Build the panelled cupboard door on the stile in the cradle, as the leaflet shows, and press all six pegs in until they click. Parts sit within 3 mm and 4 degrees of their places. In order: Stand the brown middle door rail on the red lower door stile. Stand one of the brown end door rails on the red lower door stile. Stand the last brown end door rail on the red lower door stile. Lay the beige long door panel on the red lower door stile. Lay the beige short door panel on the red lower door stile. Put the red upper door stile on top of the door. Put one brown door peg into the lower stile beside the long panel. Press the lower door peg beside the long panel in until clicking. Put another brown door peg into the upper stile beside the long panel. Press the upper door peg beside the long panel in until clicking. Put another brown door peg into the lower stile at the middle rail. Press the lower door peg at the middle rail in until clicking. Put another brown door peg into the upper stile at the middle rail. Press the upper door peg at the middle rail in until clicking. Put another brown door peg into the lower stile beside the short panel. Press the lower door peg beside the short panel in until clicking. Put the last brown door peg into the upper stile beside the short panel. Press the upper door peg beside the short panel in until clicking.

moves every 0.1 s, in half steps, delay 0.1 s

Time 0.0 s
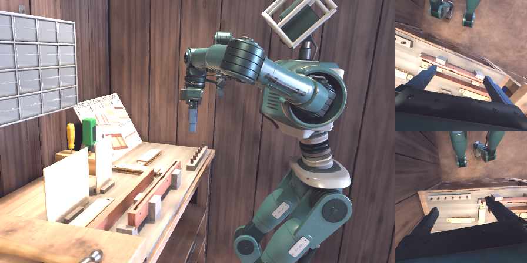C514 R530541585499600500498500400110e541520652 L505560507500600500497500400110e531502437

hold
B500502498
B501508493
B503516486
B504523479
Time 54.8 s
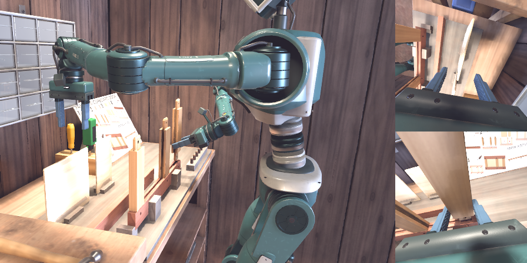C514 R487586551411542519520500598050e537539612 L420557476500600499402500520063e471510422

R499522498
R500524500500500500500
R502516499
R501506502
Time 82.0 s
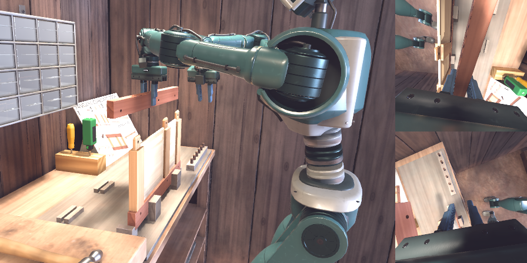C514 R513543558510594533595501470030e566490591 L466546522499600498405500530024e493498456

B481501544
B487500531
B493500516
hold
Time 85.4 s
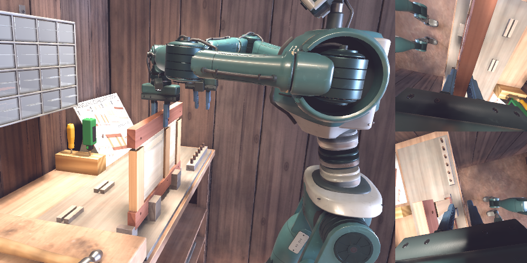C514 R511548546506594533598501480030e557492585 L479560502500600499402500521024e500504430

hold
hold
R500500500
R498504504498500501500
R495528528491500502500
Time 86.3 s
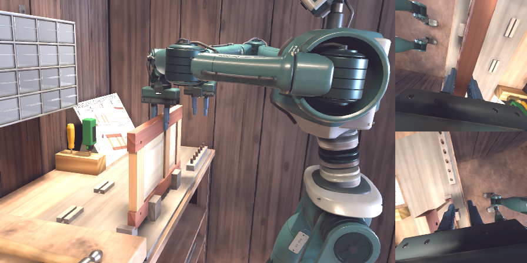C514 R509558556504597522598501479030e566498590 L479561502500600499402500521024e499505430

R485572560478500505500
R484574558477500507500
R487574556477500507500e526522506
R490576553477500507500e514518504
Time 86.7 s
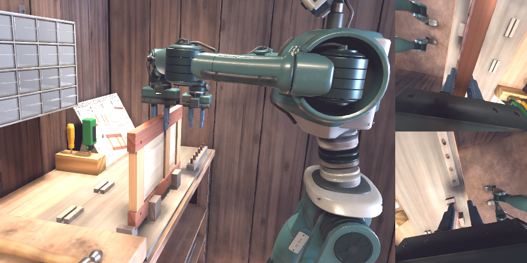C514 R506573569500600506598501479030e575505594 L479561502500600499402500521024e500505430

R489578549478500505500
R490584537477500504500
R492586525477500504500
R496574514483500504500
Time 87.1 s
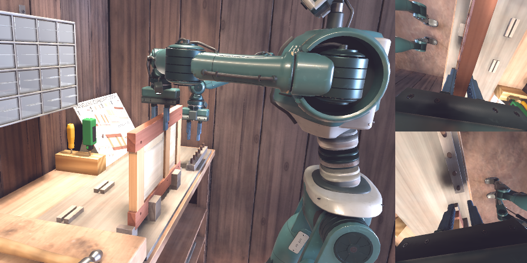C514 R503590579497599488598501479030e575510594 L479561502500600499402500521024e500505430

R498554504490500503500
R499530498
R499514498
hold
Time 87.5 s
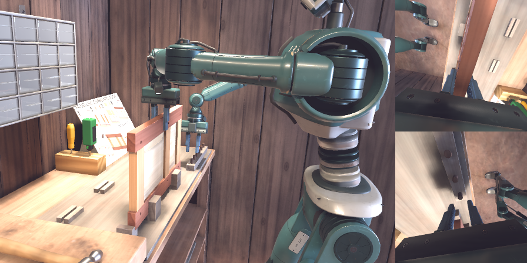C514 R503603581495598479598501479030e573515593 L479561502500600499402500521024e500505430

R500502500
hold
hold
R501524502
R501546502500498500500
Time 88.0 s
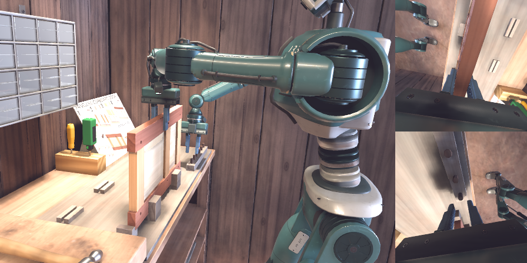C514 R502604581494598480598501479030e573516593 L479561502500600499402500521024e500505430

R501544502
R498526501
R498512501
R500506500
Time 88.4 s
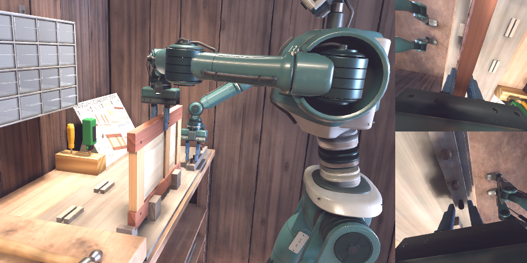C514 R502612581495598479598501480030e570519591 L479561502500600499402500521024e500505430

hold
hold
R498500501501500502470
hold
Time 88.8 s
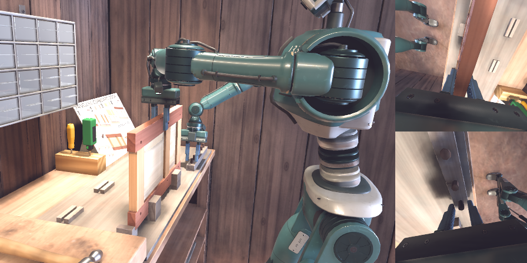C514 R502612581494598480598501480030e570520591 L479561502500600499402500521024e500505430

R500500500
hold
hold
hold
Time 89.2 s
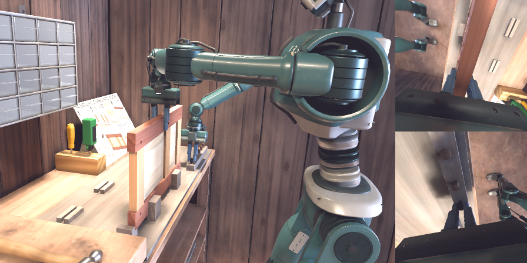C514 R502612581494598480598502480012e570520591 L479561502500600499402500521024e500505430

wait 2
R500462500e509476508
R499426493501500504500
R496428464505500515500
R495452433508498525500
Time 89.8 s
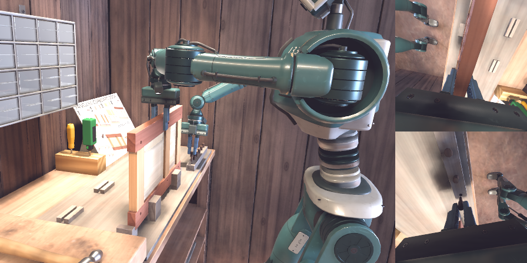C514 R502602580491598481598505479012e573515593 L479561502500600499402500521024e500506430

R493478409509496529500
R495494399511496528500
R496506396509496526500
R494510395508496525500
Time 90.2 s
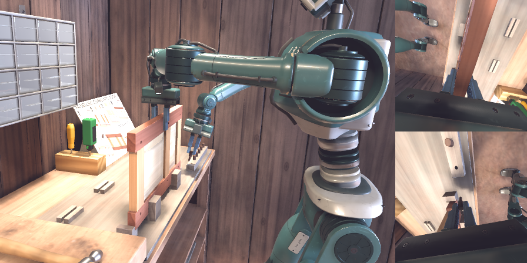C514 R501598560472595488595526483012e579513595 L479561502500600499402500521024e500506430

R494512395508498525500e464520489
R493510396508498528500e456530482
R491512397506498529500e452540478
R488512397506498529500e447556469
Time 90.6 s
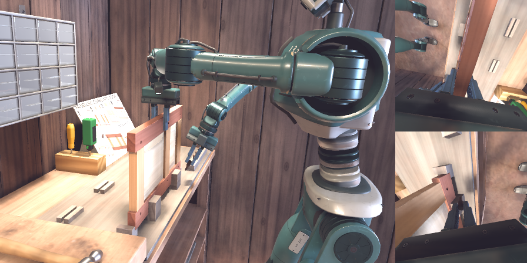C514 R501601538455589493589544488012e572518592 L479561502500600499402500521024e500505430

R486510397506500532500
R484508395504502536500
R484508398503502537500
R483508396501500538500
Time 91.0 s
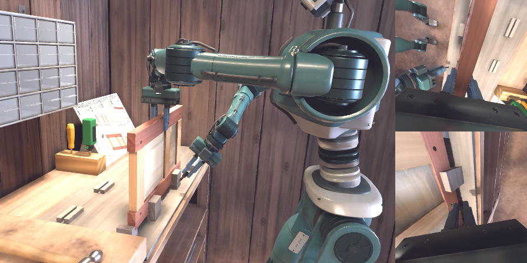C514 R498603515435576496576565489012e561532584 L479561502500600499402500521024e500505430

R484508398501500538500e459580422
R486506397504500539500e462576412
R487508395504500539500e468574404
R490508396506500537500e476570397
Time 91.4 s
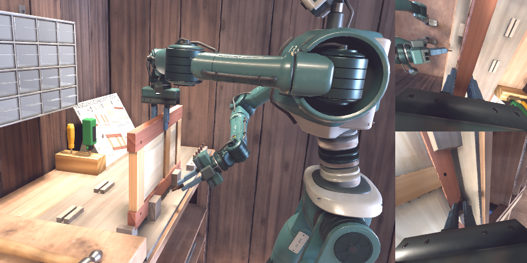C514 R495605493416555498555583491012e552549567 L479561502500600499402500521024e500505430

R488508397506500537500e482562392
R490508396506500537500e488554387
R490506398507500536500e495544383
R487506401509500535500e500534382
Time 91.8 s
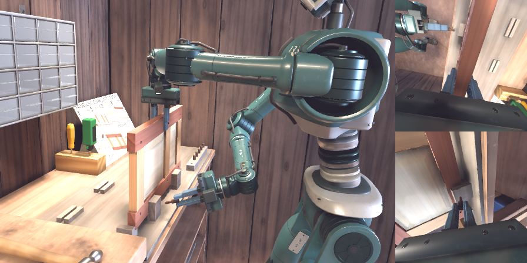C514 R492607470404529500529595494012e548563544 L479561502500600499402500521024e500506430

R474506411507500536500e502524385
R465504425506500535500e504512394
R455500457505500525500
R453500485505498515500
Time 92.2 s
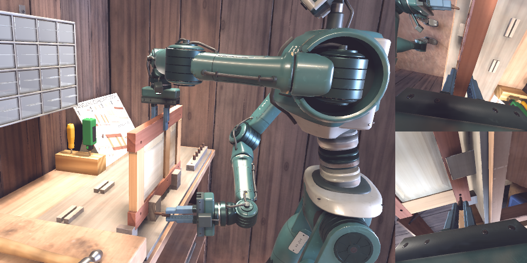C514 R487607452400503502503600499012e549569519 L479561502500600499402500521024e500505430

R464502501
R483502504501500502500
hold
R498500501
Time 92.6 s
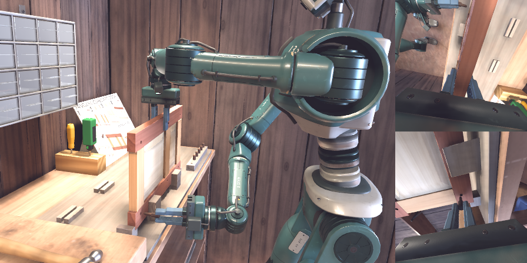C514 R481607452400499501499600500012e548568513 L479561502500600499402500521024e500505430

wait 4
R498502501
hold
hold
hold
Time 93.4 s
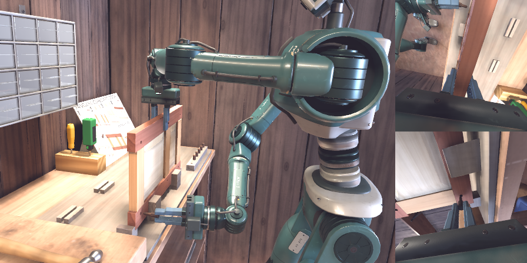C514 R480608452400499501499600500012e548568513 L479561502500600499402500521024e500505430

R496502501
R490504501502498499500
R480502501
R475500505
R483500504
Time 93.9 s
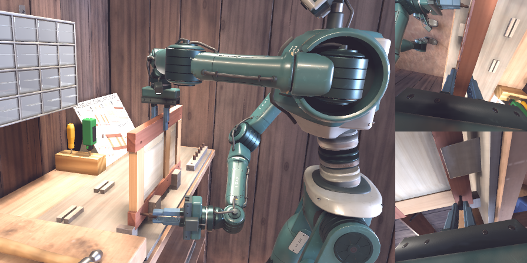C514 R478608452400499501499600501012e548567513 L479561502500600499402500521024e500505430

hold
hold
R487500503
R475500505
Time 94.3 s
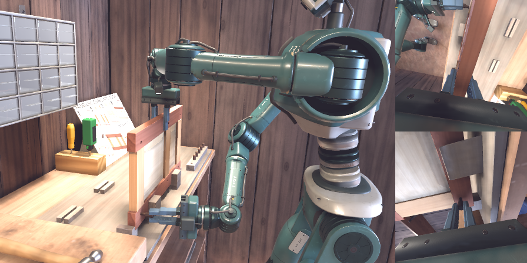C514 R476608453400499500499600501012e547567513 L479561502500600499402500521024e500505430

R470500507
R471500506
R472500508
hold
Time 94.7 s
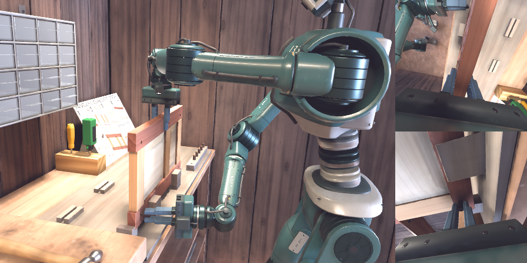C514 R473608453400499500499600501013e547566512 L479561502499600499402500521024e500506430

hold
hold
R495500504
R504500502
R507500502
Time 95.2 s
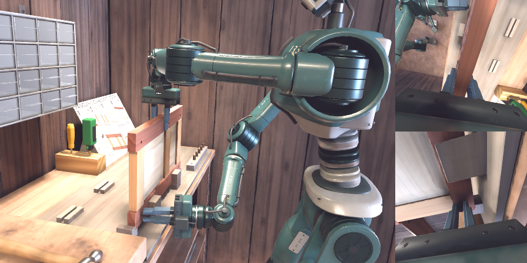C514 R472608453400499500499600501012e546566512 L479561502500600499402500521024e499505430

hold
hold
hold
R506500500498502501518
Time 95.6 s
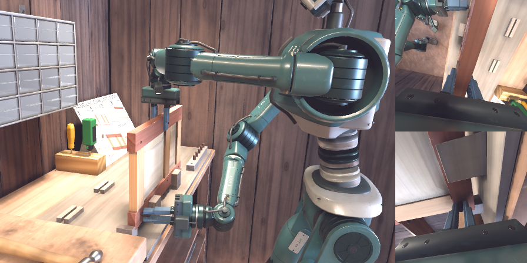C514 R472608453400500500500600501012e546566513 L479561502500600499402500521024e499505430

hold
hold
hold
hold
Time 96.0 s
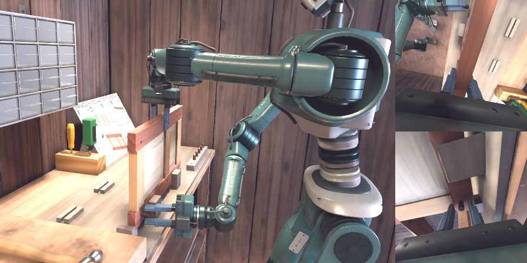C514 R473608453400499501499600500030e547567512 L479561502500600499402500521024e500505430

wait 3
R519500497
R535500494500500500470
R526500496
hold
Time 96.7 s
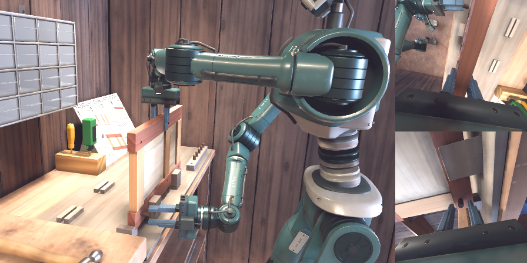C514 R477608453400499501499600500029e548568513 L479561502500600499402500521024e500505430

R500500500
hold
hold
hold
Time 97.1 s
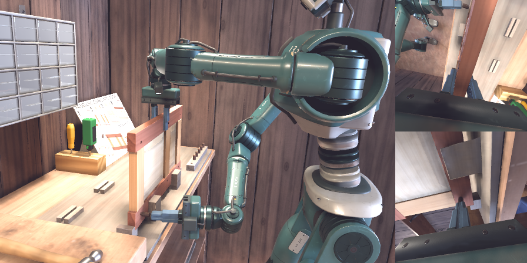C514 R478608453400499501499600500000e548568513 L479561502500600499402500521024e500505430

R500500500
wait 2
R490500503
R481500506e489490499
R475500505
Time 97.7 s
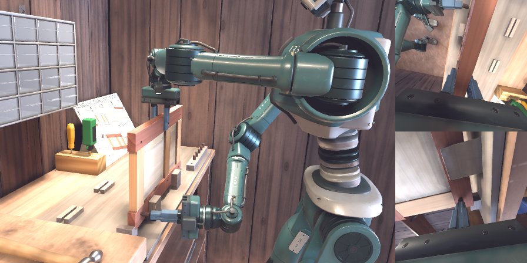C514 R477608453400499501499600500000e548568513 L479561502500600499402500521024e500505430

R471498506
R475498505
R478498505
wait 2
R498498501
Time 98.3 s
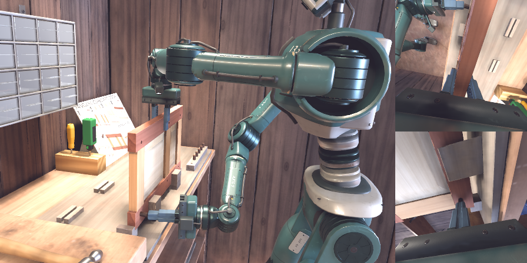C514 R475608453400499501499600500000e547567513 L479561502499600499402500521024e500506430

R516498497502500499530
R520500496
R514500498
R506500498
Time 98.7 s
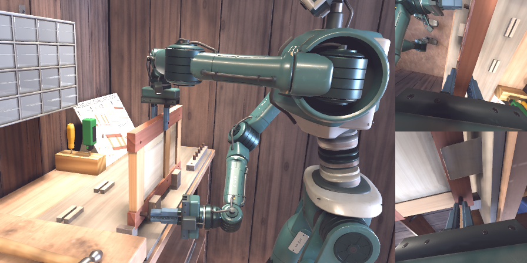C514 R478608453400500501500600501012e547567514 L479561502500600499402500521024e499505430

R506500498
hold
hold
hold
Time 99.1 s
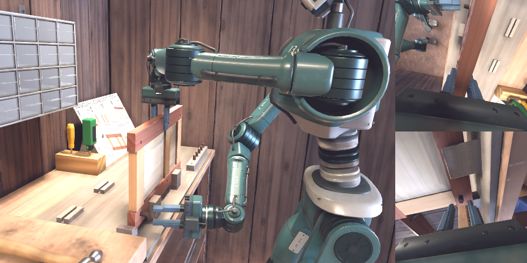C514 R479608452400500501500600501030e548568514 L479561502500600499402500521024e499505430

R532502510498502488500
R563500525498502476500
R562496555497504469500e503498587
R542494580496504467500e497486602
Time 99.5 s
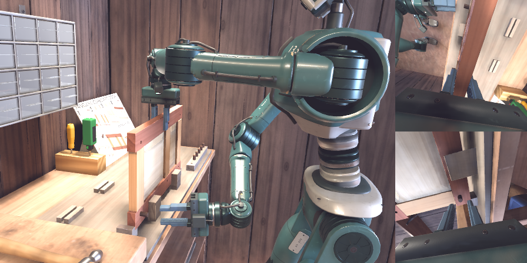C514 R486608455400509501509600500030e549568520 L479561502500600499402500521024e500505430

R525492594497504469500e500476608
R515490600497504471500e505468608
R509488603498504473500e509462606
R507488604498504473500e513456602
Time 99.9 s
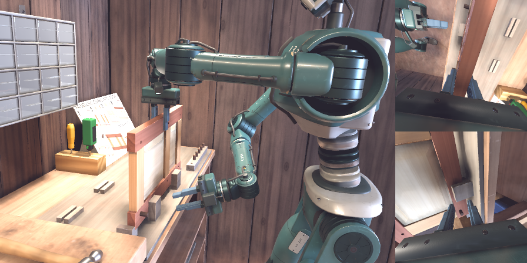C514 R493606473405532503532595497030e549564542 L479561502500600499402500521024e499505430

R507488601496504474500e518450598
R506488600496504474500e524444593
R506488600498502473500e531438589
R507488601498502473500e536432585
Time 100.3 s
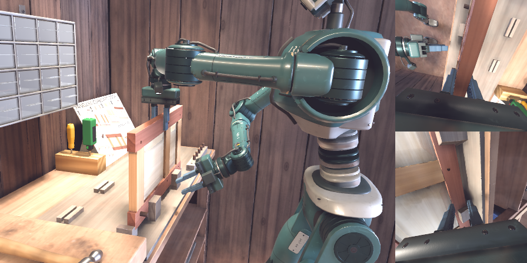C514 R494604495414550504550586494030e553553564 L479561502500600499402500521024e499506430

R509490600496504474500e541430578
R509488600496504474500
R509488600497504471500
R510488602497504471500
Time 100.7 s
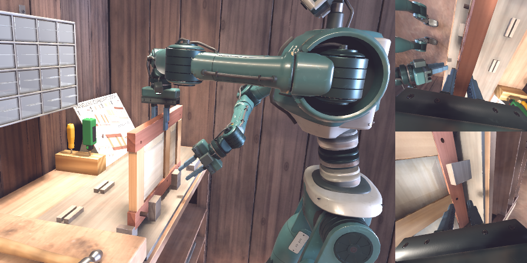C514 R496601517425566505566575491030e561538581 L479561502500600499402500521024e499505430

R509488600498502473500
R509486600498502473500
R510486602498504473500
R512488600497504471500
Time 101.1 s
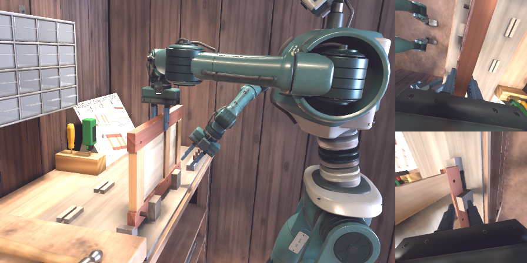C514 R498598539441580504580559488030e573524591 L479561502500600499402500521024e499505430

R512488600497502471500
R512486600497502471500
R512486600498504473500e522468507
R512488597498504473500
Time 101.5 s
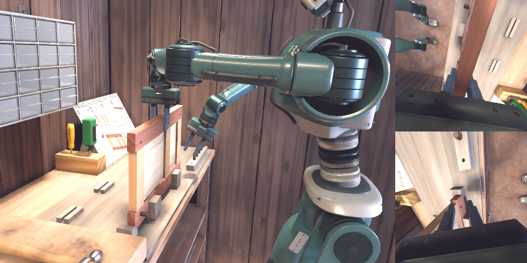C514 R501595561458591503590542485030e582515595 L479561502500600499402500521024e499505430

R513492599497502471500
R513500599496502467500
R511516590497504466500
R511532575497504466500
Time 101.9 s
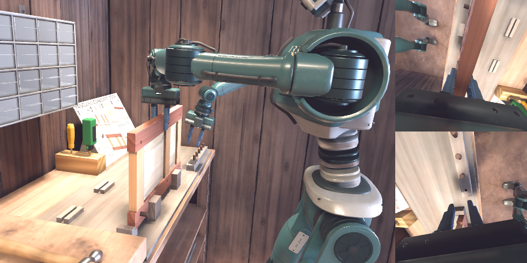C514 R503593582479598502596521482030e583511595 L479561502500600499402500521024e499506430

R510544546496502474500
R506546519500502484500
R502534506502500493500
R500516503
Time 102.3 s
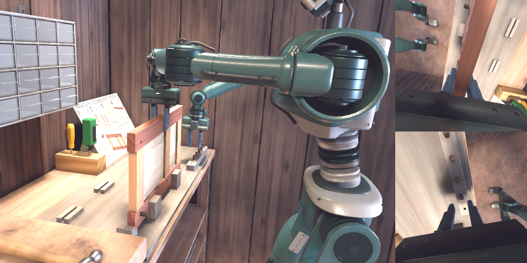C514 R505601593498600500598502479030e574515593 L479561502500600499402500521024e499505430

R501504502500500500500
hold
hold
hold
R500526500
